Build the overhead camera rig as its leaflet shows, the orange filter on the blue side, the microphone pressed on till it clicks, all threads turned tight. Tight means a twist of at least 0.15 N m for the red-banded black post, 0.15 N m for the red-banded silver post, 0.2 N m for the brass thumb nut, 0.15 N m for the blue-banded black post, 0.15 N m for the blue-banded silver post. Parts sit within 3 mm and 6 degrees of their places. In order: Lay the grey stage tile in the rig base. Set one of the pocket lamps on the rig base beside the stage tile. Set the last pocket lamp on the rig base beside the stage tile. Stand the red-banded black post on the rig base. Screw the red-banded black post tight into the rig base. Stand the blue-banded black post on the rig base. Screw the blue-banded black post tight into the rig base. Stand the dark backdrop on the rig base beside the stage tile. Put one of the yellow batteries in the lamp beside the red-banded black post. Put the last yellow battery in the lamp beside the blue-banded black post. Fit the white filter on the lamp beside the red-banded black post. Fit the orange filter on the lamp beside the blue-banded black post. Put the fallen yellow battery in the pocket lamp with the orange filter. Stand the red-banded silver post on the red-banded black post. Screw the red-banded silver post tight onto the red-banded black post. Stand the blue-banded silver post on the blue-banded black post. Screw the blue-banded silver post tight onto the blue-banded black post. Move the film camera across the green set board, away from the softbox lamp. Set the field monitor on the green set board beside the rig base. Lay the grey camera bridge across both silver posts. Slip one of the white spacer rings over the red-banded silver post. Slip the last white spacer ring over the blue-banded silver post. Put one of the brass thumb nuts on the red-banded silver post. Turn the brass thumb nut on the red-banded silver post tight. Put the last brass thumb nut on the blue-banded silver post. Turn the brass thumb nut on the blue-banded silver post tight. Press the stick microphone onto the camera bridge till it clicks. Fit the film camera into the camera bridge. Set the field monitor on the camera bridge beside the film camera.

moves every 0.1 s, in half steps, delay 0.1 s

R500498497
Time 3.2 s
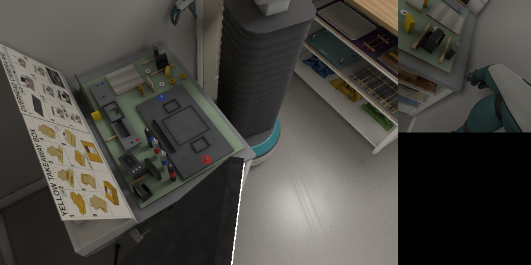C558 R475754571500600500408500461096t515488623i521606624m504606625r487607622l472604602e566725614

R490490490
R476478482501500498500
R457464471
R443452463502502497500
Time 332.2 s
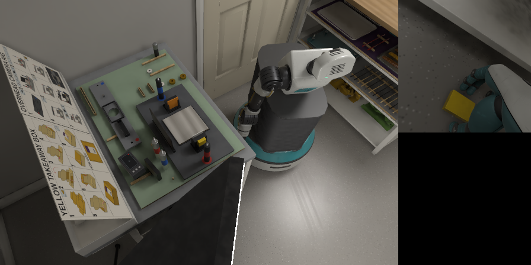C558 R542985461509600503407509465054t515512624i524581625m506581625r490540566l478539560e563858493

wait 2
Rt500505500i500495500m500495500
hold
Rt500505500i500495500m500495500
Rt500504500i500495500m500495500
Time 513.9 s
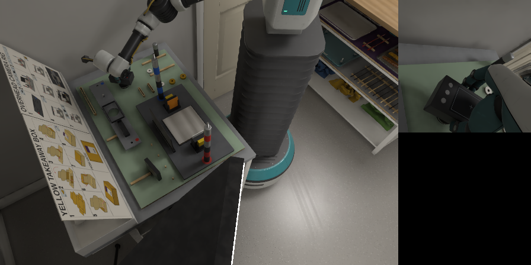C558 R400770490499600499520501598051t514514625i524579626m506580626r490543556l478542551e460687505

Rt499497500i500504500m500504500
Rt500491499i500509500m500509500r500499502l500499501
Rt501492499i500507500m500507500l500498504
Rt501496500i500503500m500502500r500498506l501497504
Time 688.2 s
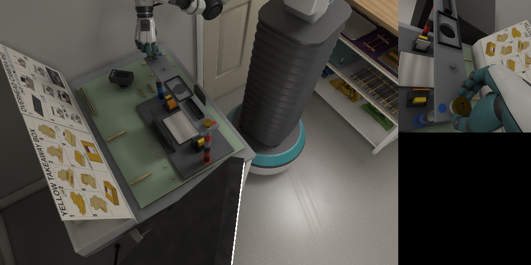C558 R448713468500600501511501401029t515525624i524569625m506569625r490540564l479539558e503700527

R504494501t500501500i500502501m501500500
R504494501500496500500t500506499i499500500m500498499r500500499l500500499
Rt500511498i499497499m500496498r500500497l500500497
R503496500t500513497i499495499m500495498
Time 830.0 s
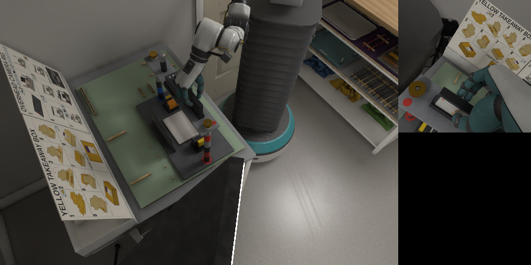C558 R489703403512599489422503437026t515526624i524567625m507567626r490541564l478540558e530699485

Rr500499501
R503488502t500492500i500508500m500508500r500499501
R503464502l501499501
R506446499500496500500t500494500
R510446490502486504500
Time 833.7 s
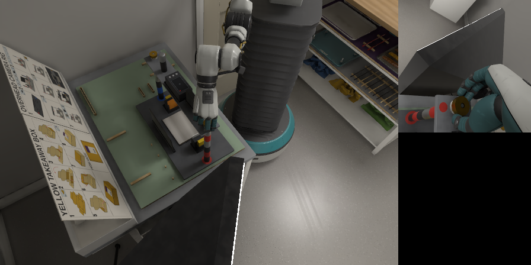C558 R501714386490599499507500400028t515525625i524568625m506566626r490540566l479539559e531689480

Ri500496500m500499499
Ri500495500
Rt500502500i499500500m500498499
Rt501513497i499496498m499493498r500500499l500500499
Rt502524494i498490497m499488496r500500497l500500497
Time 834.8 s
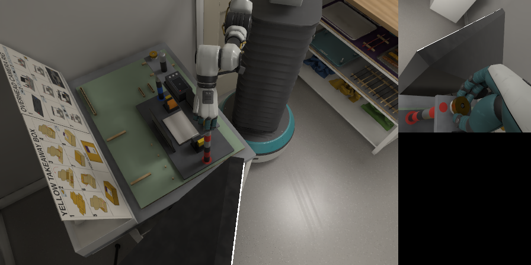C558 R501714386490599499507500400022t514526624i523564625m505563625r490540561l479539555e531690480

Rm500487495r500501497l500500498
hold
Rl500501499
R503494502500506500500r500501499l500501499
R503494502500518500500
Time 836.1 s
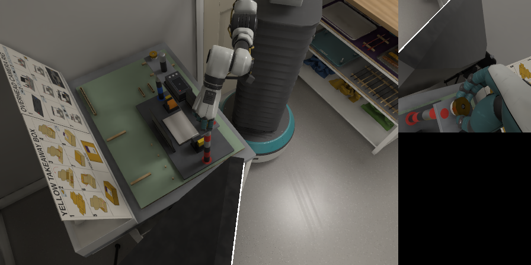C558 R502714385490599503471500404021t508527624i524562625m507563625r490543556l478542551e537690479

R500494503502514501500
R500494503502512501500t515533487m498480491
R502494504500512500500
R502494504500512500500t516534487
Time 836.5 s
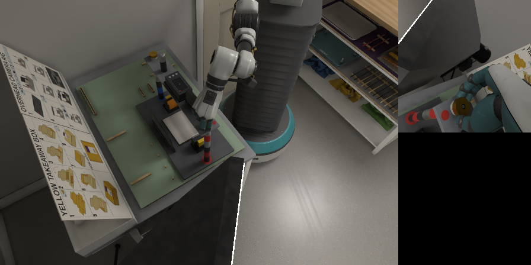C558 R502714385490599504462500408021t508527624i524562624m508564625r490543556l478542551e538689479

R502494504500512500500
R502494504502512501500t517534486m497480490
R502494504502512501500
R503496502500498500500t518534486
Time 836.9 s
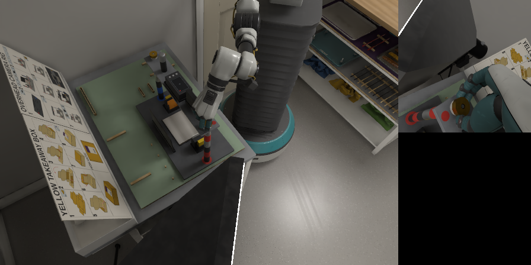C558 R501714386490599505455500411021t509526624i524562625m508564625r490543556l478542551e539688478

hold
hold
hold
R503496502500502500500
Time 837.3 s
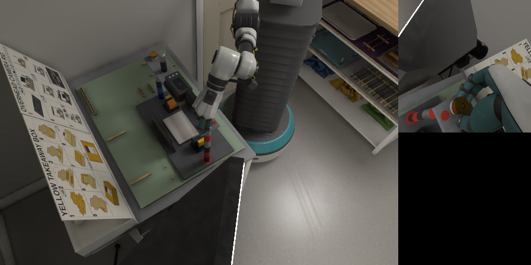C558 R501714386490599504457500410021t511526624i524563625m506563625r490543556l478542551e538689479

Rt510520495i498492498m499489496
Rt501502500i500499500m500499500
Rt500498500i500502500m500502500
Rt501497500i500504500m500504500
Rt502492500i500509500m500509500r500499502l500499501
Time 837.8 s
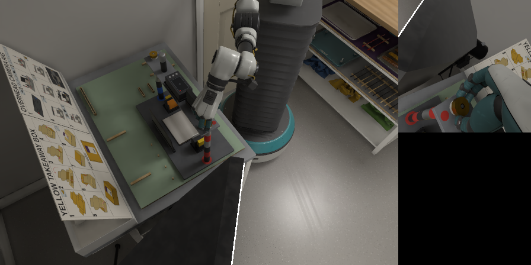C558 R501714386491599504457500410026t510524624i524565625m506565626r490543556l478542551e538689478

Rt504492500i500511500m500510500r500499504l501498503
Rt503496500i499507500m500507500l501498506
Rt502500500r500499506l500499504
Rt501502500l500500502
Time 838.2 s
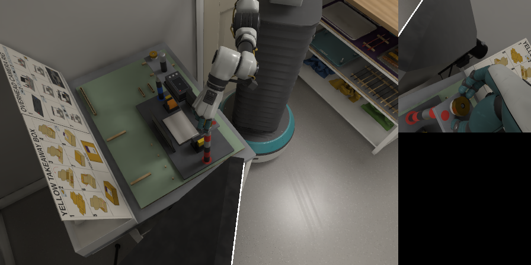C558 R501714386491599504456500410043t514517624i524575625m506575626r490542560l478540555e538688478

Rr500499505l500500502
Rt501501500r500500502
Rr500500502
Rl501500501
R503494502
R503474502
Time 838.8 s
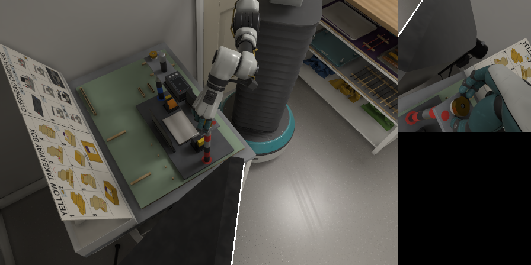C558 R501714386491599504456500410041t515519624i523575625m506575626r490540566l478540558e538688478

R503450502l500499501
R502420501
R504404505t500495500i500505500m500505500
R501402528496500502500t500483500i500517500m500517500
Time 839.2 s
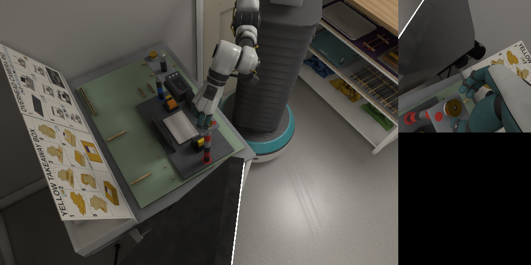C558 R501706386491599504456500410041t515519624i523575625m506575626r490540566l479539559e538685477

R503420557492500504500t500472499i500527500m500527499
R502444584488500506500t500475499m500524500
R503458597487500508500m500514499
R501466606487500508500i500504499
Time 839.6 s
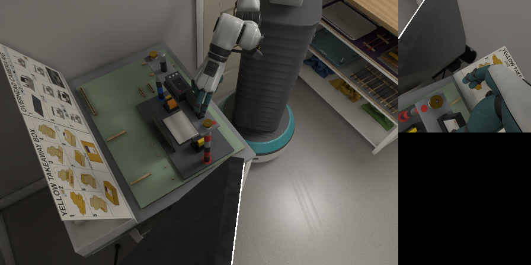C558 R501690394488599499456494410093t515493624i524601625m506601626r490540566l478539559e539688478

R501468610486500509500i500503499
R501468610486500509500
R502468608488500509500
R503472594490500507500
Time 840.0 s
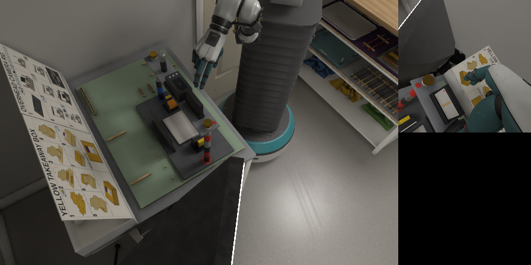C558 R501683415482598488457481412096t515488623i524606624m506606625r490540566l478539559e542701485

R503478577491500506500
R501486548495500504500
R502492521
hold
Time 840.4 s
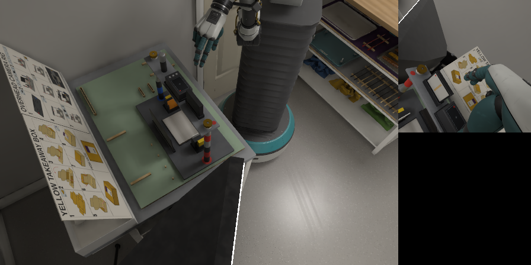C558 R500679430479596481458474413096t515488623i524606624m506606625r490540566l478539559e543707489

hold
hold
hold
hold
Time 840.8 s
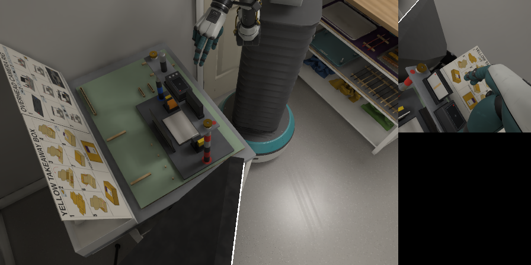C558 R500679431478596482458474413096t515488623i524606624m506606625r490540566l478539559e543707489

hold
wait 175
B502497499
B508488495
B516475488
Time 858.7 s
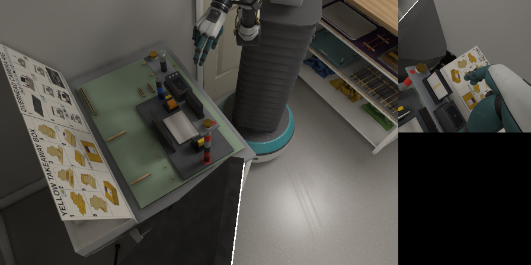C558 R500678431478596482458474413096t515488623i524606624m506606625r490540566l478539559e543707489

B524463482
B530455479
B531453479
B529456480
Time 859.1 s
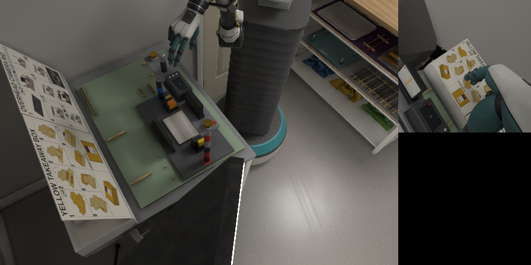C558 R476679429477596483454474415096t515488623i524606624m506606625r490540566l478539559e525707486

B522466484
B514479490
hold
hold
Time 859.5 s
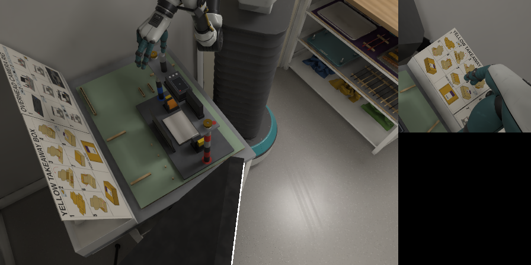C558 R456679428477596484450474417096t515488623i524606624m506606625r490540566l478539559e508706482

hold
hold
hold
hold
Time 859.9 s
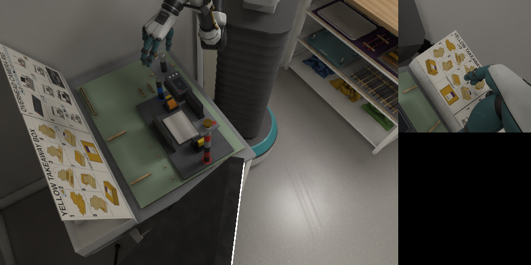C558 R460678429477596484451474417096t515488623i524606624m506606625r490540566l478539559e507706482

hold
hold
hold
hold
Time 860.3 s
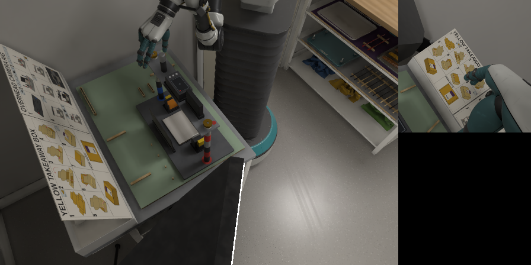C558 R458679428477596484450474417096t515488623i524606624m506606625r490540566l478539559e506707483

hold
hold
hold
hold
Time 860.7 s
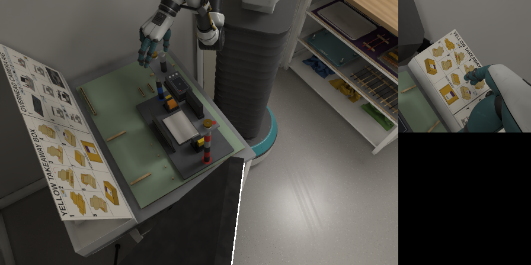C558 R458679428477596484450474417096t515488623i524606624m506606625r490540566l478539559e506707483

hold
hold
hold
hold
hold
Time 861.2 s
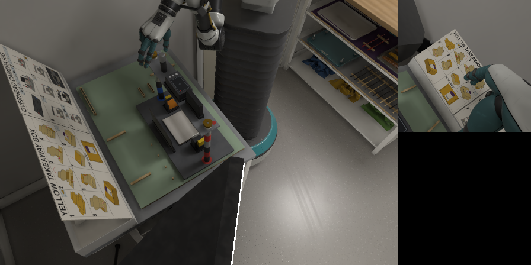C558 R458679428477596484450474417096t515488623i524606624m506606625r490540566l478539559e506707483

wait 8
R491508498499500492500t500515501i500487501m500490500
R478520496495498484500t500518501i500484501m500487500
R460534493493498475500t500515501i500487500m500487500
R453542493491498468500t500514500i500488500m500487500
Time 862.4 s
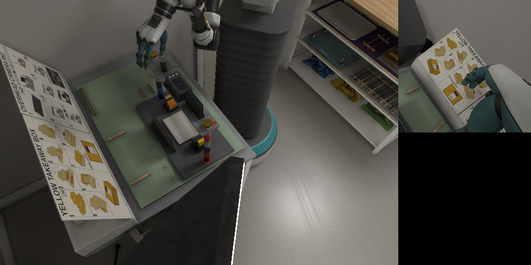C558 R456682427484597482449476417076t515503624i523592625m506595625r490540566l478539559e501708484

R448546489490498463500t500513500i500487500m500488500
R448548489489496462500t500512500i500488500m500488500
R450548487489496462500t500510500i500488500m500488500
R450550487489496462500t500509500i500490500m500488500
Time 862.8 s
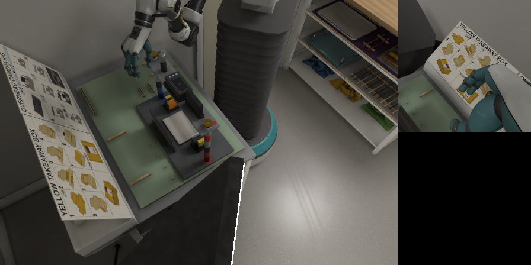C558 R445692425509597476446484417046t515518624i523577625m506580625r490540566l478539559e479712497

R450550487489498462500t500502500i500495500m500490500
R450552487489498462500t500502500i500497500m500495500
R450552487489498462500t500499500i500499500m501500500
R451552489487498463500t501508498i500495499m500497499r500500499l501501499
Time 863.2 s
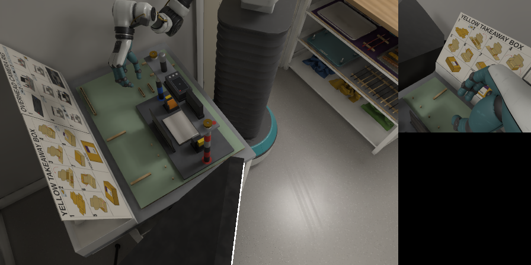C558 R436703422534589470445494417031t515523624i524569625m506569625r490540566l478539559e462711513

R456554492487498463500t500502500i500499500m500499500r500499500l501500500
R462556494487498463500t501508499i500496499m500496499r500500499l500500499
R474558498489498462500t500497501i500502501m500501501r500500501l500500501
R486560502490498463500t500498501
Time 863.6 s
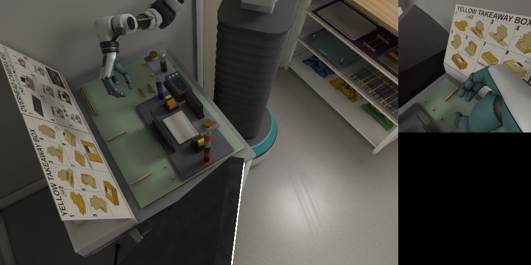C558 R428714420556575465445502416022t516529623i524565625m506567624r490540566l479539559e455707521

R498566509490498463500
R508568513487498463500i500501500
R523572519487498463500r500500499
R535572523490496463500
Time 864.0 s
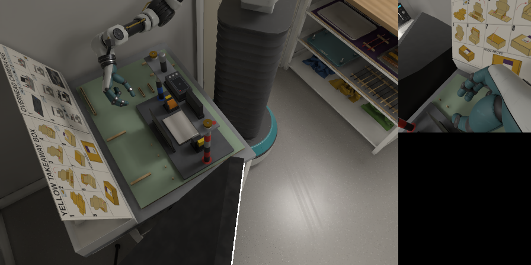C558 R428727421574555461449509415028t515525625i524568626m506568626r490540567l479539560e453707525

R550574530490496463500
R557572530491498466500
R557560530493498472500
R548542523494498481500
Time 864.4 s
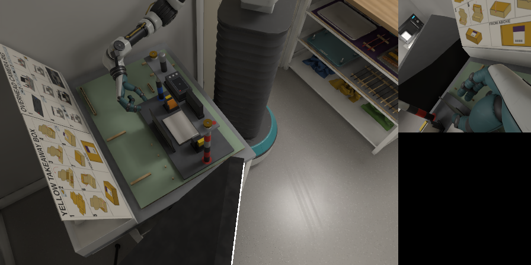C558 R438741427586532460453516413028t515525625i524568626m506568626r490540566l479539560e456712531

R529520514497498490500
hold
R503498502500500500500
hold
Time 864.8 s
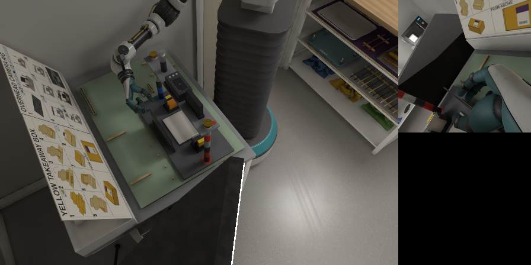C558 R442745429588525460455518412028t515525625i524568626m506568626r490540566l479539560e458715534

hold
R503510500
R503524500
R503536500
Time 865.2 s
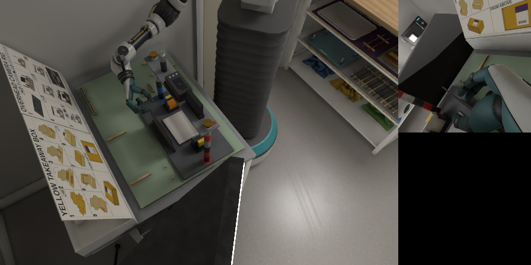C558 R442747429588526460455518412028t515525625i524568626m506568626r490540566l479539560e458715534

R503538500
R504538501
R506532502
R505524504
